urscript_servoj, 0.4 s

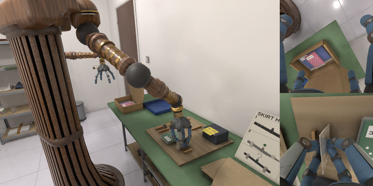R joints 102 67 -127 94 46 -67 -5, 340 -697 54, -11 -23 -97, 93 31 -18, 7, tips 0 -13 179, 13 0 179, 1 14 179, -11 -1 180. L joints 69 73 -100 109 70 -87 -61, 606 376 298, 0 0 -100, 22 97 0, 195, tips 0 110 179, 110 0 179, 0 -110 179, -110 0 179. Torso joints 540. Base. Camera -478 -1098 710, 71 63 -32, 64 -76 -8
servoj([1.7881, 1.1751, -2.2136, 1.6418, 0.8108, -1.1727, -0.0854]) # right
rq_move(246) # right
set_thumb([0.000, -0.013, 0.179]) # right
set_index([0.013, 0.000, 0.179]) # right
set_middle([0.001, 0.014, 0.179]) # right
set_ring([-0.011, -0.001, 0.180]) # right
servoj([1.2019, 1.2701, -1.7389, 1.9023, 1.2298, -1.5167, -1.0614]) # left
rq_move(0) # left
set_thumb([0.000, 0.110, 0.179]) # left
set_index([0.110, 0.000, 0.179]) # left
set_middle([0.000, -0.110, 0.179]) # left
set_ring([-0.110, 0.000, 0.179]) # left
set_torso([0.540])
set_base([0.000, 0.000, 0.0000])

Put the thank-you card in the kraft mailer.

servoj([1.7967, 1.1915, -2.2069, 1.6709, 0.8181, -1.1883, -0.0821]) # right
rq_move(255) # right
set_thumb([0.000, -0.006, 0.175]) # right
set_index([0.003, 0.000, 0.173]) # right
set_middle([0.000, 0.006, 0.173]) # right
set_ring([0.001, 0.000, 0.173]) # right
set_base([0.000, 0.000, 0.0001])
